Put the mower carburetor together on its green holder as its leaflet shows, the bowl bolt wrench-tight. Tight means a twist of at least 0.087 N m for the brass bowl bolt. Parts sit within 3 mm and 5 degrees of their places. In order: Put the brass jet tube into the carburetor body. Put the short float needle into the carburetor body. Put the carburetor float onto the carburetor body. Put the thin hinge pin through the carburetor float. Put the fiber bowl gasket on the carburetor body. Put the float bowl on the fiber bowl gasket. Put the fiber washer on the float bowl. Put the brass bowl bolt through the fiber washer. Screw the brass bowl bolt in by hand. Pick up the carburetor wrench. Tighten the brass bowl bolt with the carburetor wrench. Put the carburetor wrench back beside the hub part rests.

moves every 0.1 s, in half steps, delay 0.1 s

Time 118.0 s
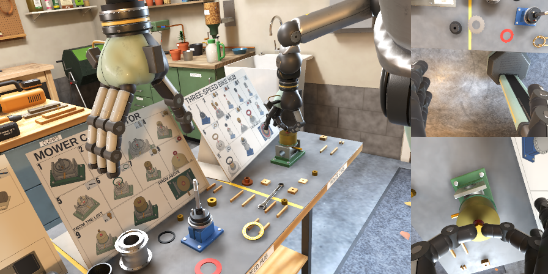C523 R558610509497600505442495581004t500488629i523577645m500510631r477578645e629516511 L477547361501600499568500574126t500576645i523426647m500426647r477426647e520463299

R501498498
hold
hold
hold
R502498500500500500500
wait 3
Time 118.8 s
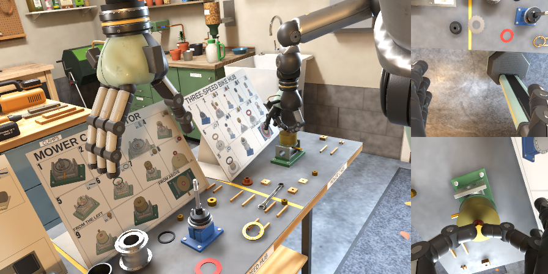C523 R558610509498600504442495581004t500488629i523577645m500510631r477578645e629516511 L477547361501600499568500574126t500576645i523426647m500426647r477426647e520463299

Rm500492496
R501500498t500502498m500496498
R501500496500496502500t500499500m500499500e498492499
R501500496500486502500m500501500e497480497
R501500498500474500500
R503500497500450498500t500498500m500502500
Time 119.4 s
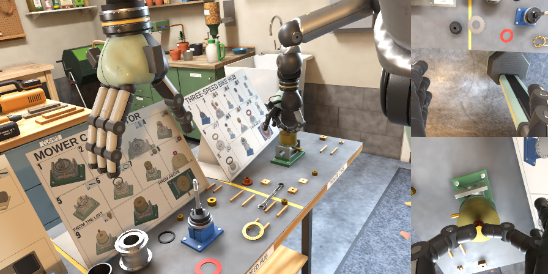C523 R557610509496600504434495575005t500487629i523577645m500510631r477578645e628514510 L477547361501600499568500574126t500576645i523426647m500426647r477426647e520463299

R504500499500426500500t500497500m500502500
R502500500498408500500t500497500m500504500e501484498
R502498500498394500500m500503500
R502496500500388500500i500506497r500506497
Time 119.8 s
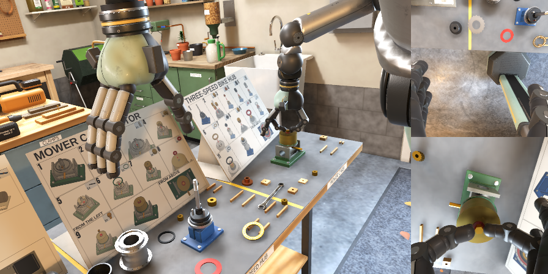C523 R557610509495600500402495517011t500485629i523577645m500514631r477578645e629511510 L477547361501600499567500574126t500576645i523426647m500426647r477426647e520463299

R502498500500386500500i500515492r500514492
R501498498500386500500i500517491r500517490
R503498497500386500500i500516490r500513491
R504498499500386498500i500511492r500511492
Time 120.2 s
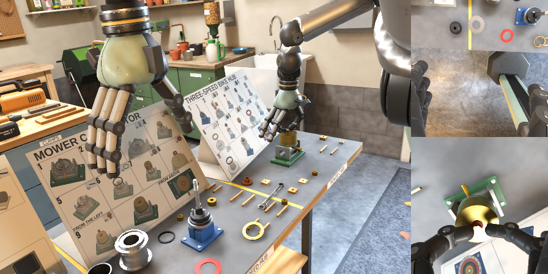C523 R557610508496600497424495435012t500484629i523595636m500514631r477594636e628509509 L477547361501600499568500574126t500576645i523426647m500426647r477426647e520463299

R502498500500386500500r500508494
R502500500500386500500i500504496r500506495e485500497
R504498499500386500500
R504498499500386498500i500502498
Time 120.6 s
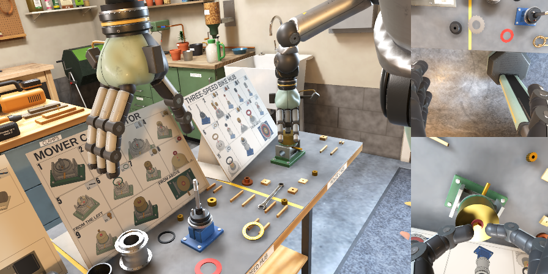C523 R558610508500600495502495400013t500484629i523600632m500514631r477601630e625507508 L477547361501600499568500574126t500576645i523426647m500426647r477426647e520463299

R502498500500388498500r500501499e481500496
R502498500498386500500i500502498
R504500499500384500500i500504496e485498495
R504498499500386500500
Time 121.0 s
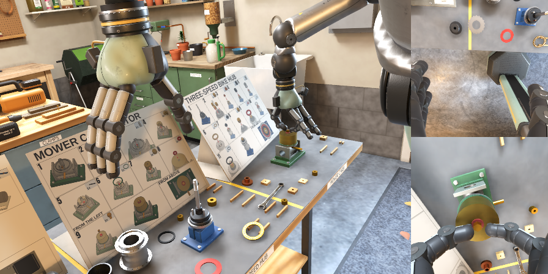C523 R558610509504600497577495437013t500484629i523599633m500514631r477602629e622506507 L477547361501600499568500574126t500576645i523426647m500426647r477426647e519463299

R502498500500386498500i500503498e487496495
R502498500500386500500e494504499
R502500500500386500500i500504497
R502498501500388500500i500502498e498502500
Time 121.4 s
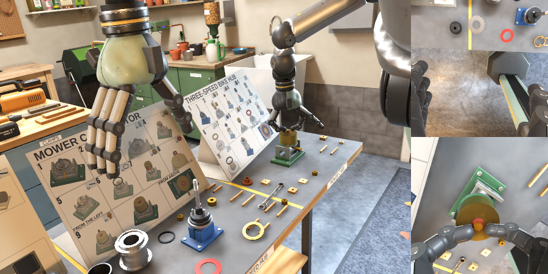C523 R558610509505600501598495518013t500484629i523601630m500514631r477602629e621505507 L477547361501600499568500574126t500576645i523426647m500426647r477426647e520463299

R502498500500386498500
R502500500498386499500i500501499e505506503
R500498500498394500500i500503497
R504500501500434500500
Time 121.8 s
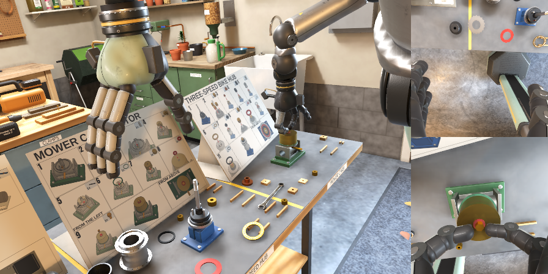C523 R558610509503600504551495586013t500484629i523601631m500514631r477602629e622505507 L477547361501600499568500574126t500576645i523426647m500426647r477426647e520463299

hold
R501498498
R501498498500500500500
hold
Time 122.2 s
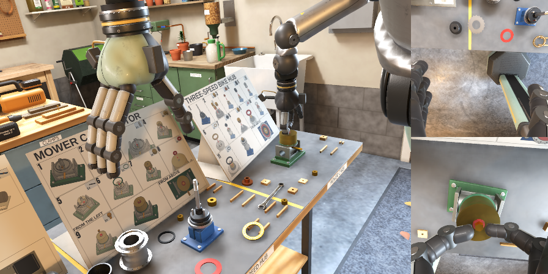C523 R558610509502600505542495591013t500484629i523601631m500514631r477602629e622505507 L477547361501600499568500574126t500576645i523426647m500426647r477426647e520463299

hold
R502498500500502500500t500501500i500502498m500498500
R502498500500504500500t500505500m500495500
R502500500500508500500m500495500
R502500500500514502500m500495500
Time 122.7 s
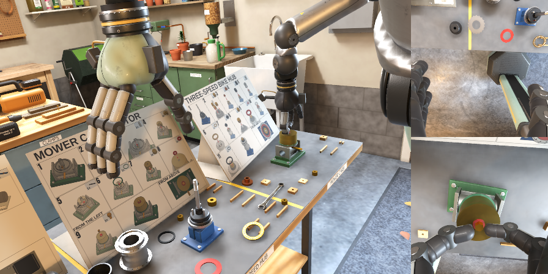C523 R558610509503600505544494590008t500486629i523600631m500512631r477602629e622505507 L477547361501600499568500574126t500576645i523426647m500426647r477426647e520463299

R502498500500534502500t500504500m500495500
R504498499500558500500t500500499i500502498m500498498
R503500497500582500500t500502498i500500499m500495496r500497503
R503502497500598500500i500498501m500495496r500496504
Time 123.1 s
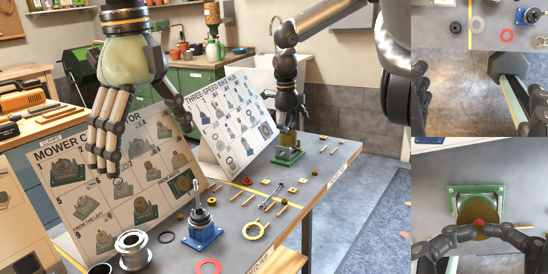C523 R558610509504600504571495570005t500487629i523600632m500510631r477602629e622507508 L477547361501600499568500574126t500576645i523426647m500426647r477426647e520463299

R501500498500606500500t500504498i500497502m500493497r500494505
R501500498502606500500t500505497i500497502m500492496r500494505
R503500497502608501500i500498502m500491496r500494505e500510502
R503500497500606502500i500499501r500493505e502496500
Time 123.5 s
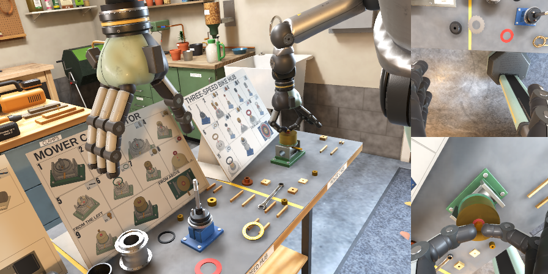C523 R558610509506600500600494496005t500487629i523591638m500510630r477596635e622511509 L477547361501600499568500574126t500576645i523426647m500426647r477426647e520463299

R503500497500606500500
R501500496500606500500i500498501r500495503
R501500496500606500500r500494503e507504503
R501500496500606500500r500494503
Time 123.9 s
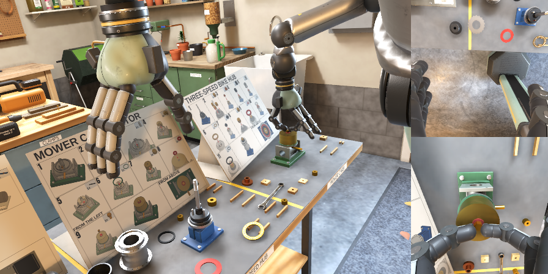C523 R558610509503600496566495425005t500487629i523590640m500509631r477589640e624512509 L477547361501600499568500574126t500576645i523426647m500426647r477426647e520463299

R501500496502606500500i500496502r500494503e509510504
R501500496502608500500i500495503m500493496r500494503
R503500497500606500500i500495503r500494503e509504502
R503500497500606502500i500496502e511500502
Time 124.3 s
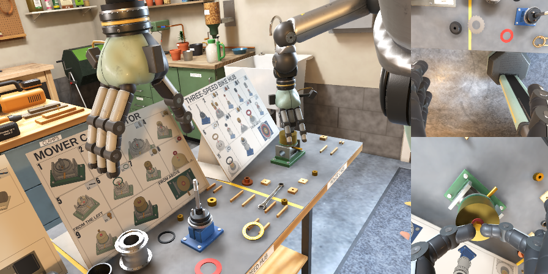C523 R558610509500600495490495401004t500486629i523585642m500508631r477581644e627514510 L477547361501600499568500574126t500576645i523426647m500426647r477426647e520463299

R501500496502606501500
R501500496500608502500e511514504
R501500496500608500500i500497501e502496500
R501500496500606500500
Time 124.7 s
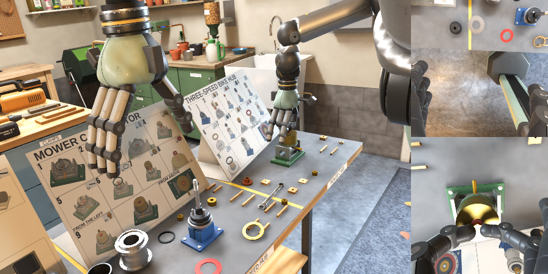C523 R557610509496600497421495439004t500487629i523582643m500508630r477578645e630515511 L477547361501600499568500574126t500576645i523426647m500426647r477426647e520463299

R501500496500606500500e502506501
R501500496500606502500i500498501e500498500
R503500495502608501500e496494499
R503500495502608500500
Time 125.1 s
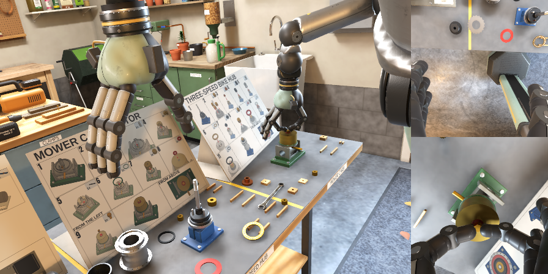C523 R557610509495600501402495517004t500487629i523579645m500509631r477578645e630515511 L477547361501600499568500574126t500576645i523426647m500426647r477426647e520463299

R501500498500606500500e490512500
R501500498500598502500e487494497
R501500498502560501500
R501500498500520500500
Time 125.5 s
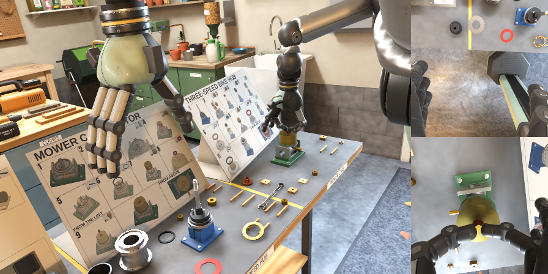C523 R557610509497600504439495579004t500488629i523578645m500509631r477578645e629514511 L477547361501600499568500574126t500576645i523426647m500426647r477426647e520463299

hold
R501500498500500500500
hold
hold
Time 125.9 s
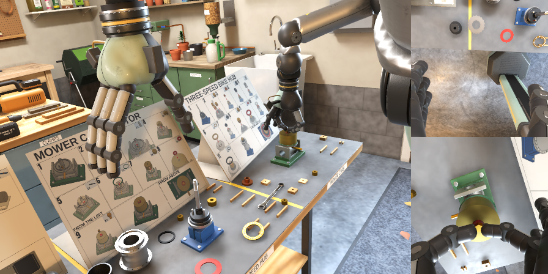C523 R557610509497600504443495582004t500488629i523578645m500509631r477578645e628515511 L477547361501600499568500574126t500576645i523426647m500426647r477426647e520463299

Rm500494497
R501500498500494500500t500501499m500498499
R501500498500486500500t500499500m500501500
R501500498500474500500e498492499
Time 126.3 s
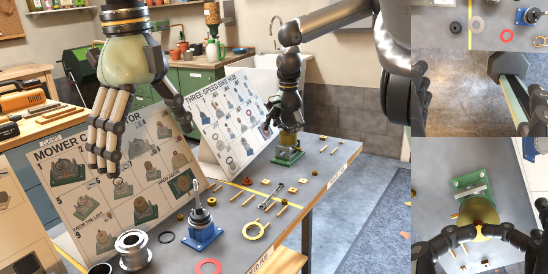C523 R557610509497600504439495579004t500488629i523578645m500510630r477578645e629515511 L477547361501600499568500574126t500576645i523426647m500426647r477426647e520463299

R501500498500450500500t500498500m500501500
R501498498500426500500t500498500m500501500
R501498498500410500500t500496500m500504500
R501498498500404500500t500498500e497484497
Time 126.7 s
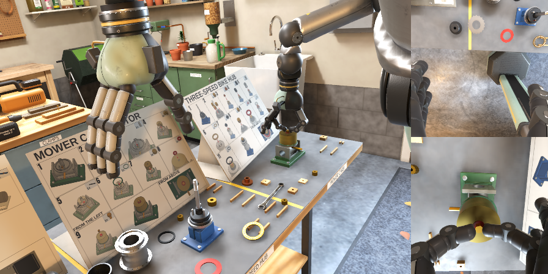C523 R557610509495600502408495539009t500485629i523578645m500512630r477578645e629513510 L477547361501600499568500574126t500576645i523426647m500426647r477426647e520463299

R502498500500400500500i500508496r500508496
R501498498500400500500i500514492r500514492
R502498500500400500500i500517490r500516490e493484496
R502500500498398500500i500513491r500513491
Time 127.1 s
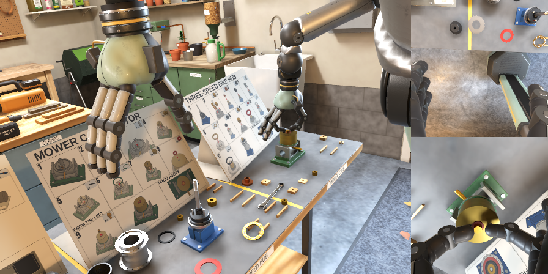C523 R557610509495600498407495464012t500484628i523590638m500514631r477590639e629509509 L477547361501600499568500574126t500576645i523426647m500426647r477426647e520463299

R502498500498398500500i500511492r500510492e491496498
R503498497500400500500i500507494r500507494
R503500497500400500500i500505496r500505496
R502498500500400500500r500504498e485500497
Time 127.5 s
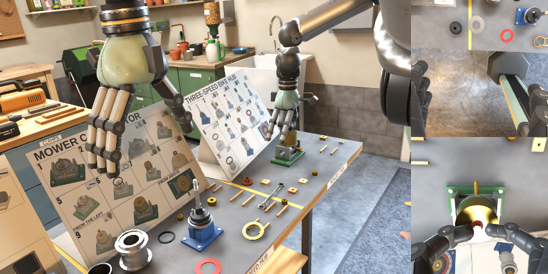C523 R557611508498600495459494409013t500484629i523600631m500514631r477600630e626507509 L477547361501600499568500574126t500576645i523426647m500426647r477426647e520463299

R502498500500400498500i500503497r500501500
R504500499500398498500i500502498r500501500
R504498499500400500500e485502497
R502498500500406500500i500502498
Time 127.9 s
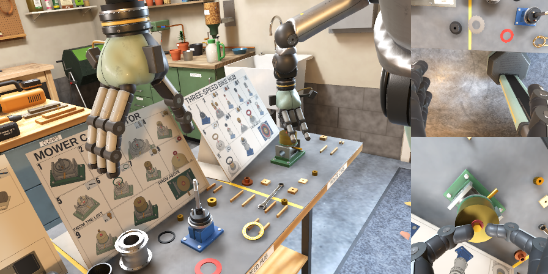C523 R558610508502600495534495406013t500484629i523601631m500514631r477602630e623507508 L477547361501600499568500574126t500576645i523426647m500426647r477426647e520463299

R504498499500442500500
R502498500500480500500
hold
hold
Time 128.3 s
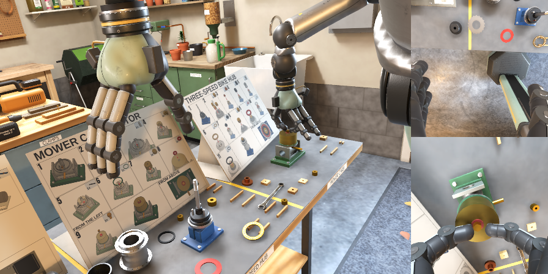C523 R558610508503600496557495418013t500484629i523601631m500514631r477601630e622506508 L477547361501600499568500574126t500576645i523426647m500426647r477426647e519463299

R504498499500502500500t500501500i500502498m500498500
R503498497500504500500t500505500m500495500
R501498498500508502500
R502500500500514502500t500502500m500495500
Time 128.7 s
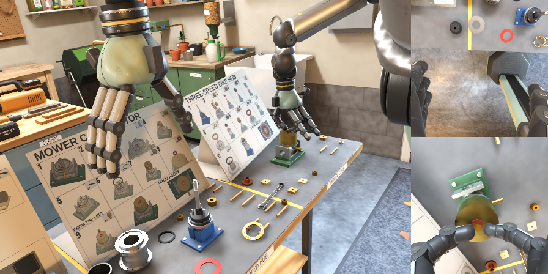C523 R558610509503600496554495416007t500486629i523600632m500511631r477601630e623506508 L477547361501600499568500574126t500576645i523426647m500426647r477426647e519463299

R503500497500534500500t500499500m500495500
R503500497500558500500t500498500m500495500
R501500498500580500500t500501499m500499499
R502500500500594500500t500504498i500501499m500497498r500499500
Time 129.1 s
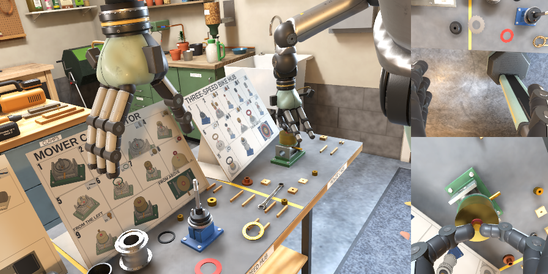C523 R558610508501600495516495401005t500485629i523600632m500507631r477601630e625509509 L477547361501600499568500574126t500576645i523426647m500426647r477426647e520463299

R502502500500600500500t500507497i500498502m500495496r500496503
R501502498500604500500t500507497i500494504m500494496r500494505e513514505
R501500498500602500500i500493505m500493496r500494504
R501500498502602501500t500506497i500494505r500496503
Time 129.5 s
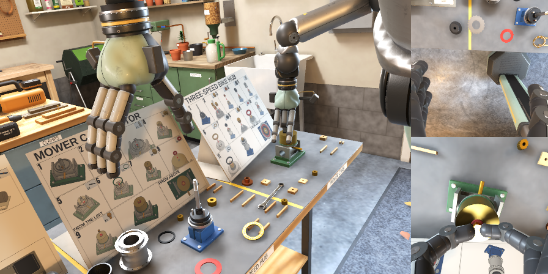C523 R557610509497600495442495419005t500486629i523594636m500508631r477593637e628513510 L477547361501600499568500574126t500576645i523426647m500426647r477426647e520463299

R501500498502602501500i500493504r500497502
R503502495500602500500i500493504e505514503
R501502498500600500500i500494504e496496499
R501500498500602500500i500493504r500501499
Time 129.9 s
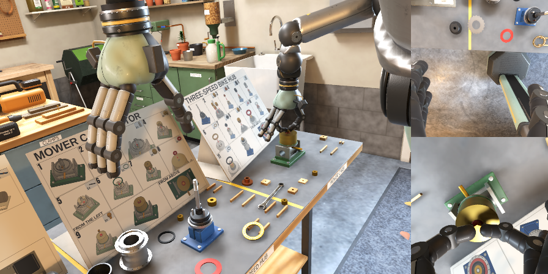C523 R557610509495600499402495483004t500486629i523587641m500508630r477587641e630515511 L477547361501600499568500574126t500576645i523426647m500426647r477426647e520463299

R503500497500602502500e498506500
R503500497500602502500i500497502e493492497
R503500497500602500500i500497501m500492495r500503498e487492497
R503500497500594500500
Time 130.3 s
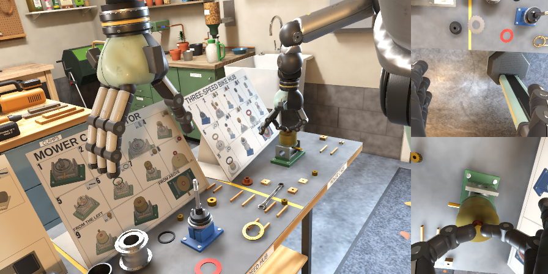C523 R557610509496600503418495557005t500487629i523581644m500509631r477585643e629515511 L477547361501600499568500574126t500576645i523426647m500426647r477426647e520463299

R503500497502558500500t500504498i500499500
R503502497502520500500i500498501
hold
hold
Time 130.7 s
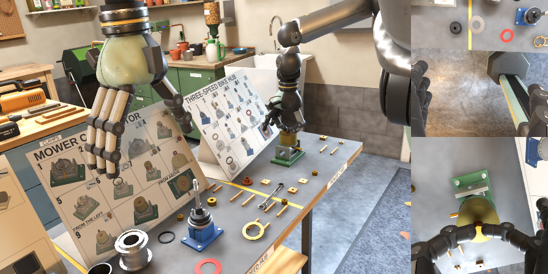C523 R557610509497600504436495576005t500487629i523578645m500510631r477585642e629516511 L477547361501600499568500574126t500576645i523426647m500426647r477426647e519463299

R502498500500500500500
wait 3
Rm500492495
Rt500501499m500496498r500501499
Rt500499500m500501500r500501500
hold
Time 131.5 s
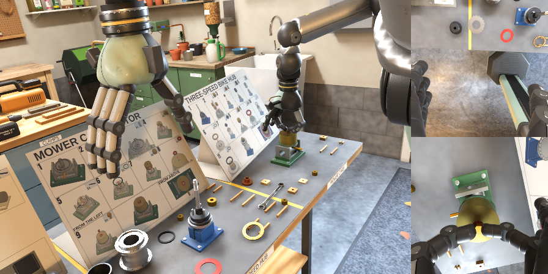C523 R557610509497600504436495577005t500486629i523578645m500510631r477584643e628516511 L477547361501600499568500574126t500576645i523426647m500426647r477426647e519463299

Rt500499500r500502499
Rt500497500i500507496m500504500r500506496
Ri500514492m500504500r500510493
Rt500498500i500517490r500510493
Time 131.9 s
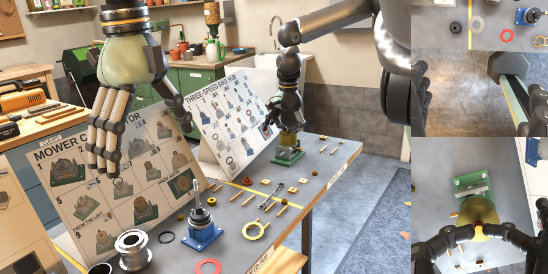C523 R557610509497600504436495577011t500484629i523584642m500513631r477589640e628516511 L477547361501600499568500574126t500576645i523426647m500426647r477426647e519463299

Ri500513491r500507495
Ri500511492r500510492
Ri500508494
Ri500506495r500504496
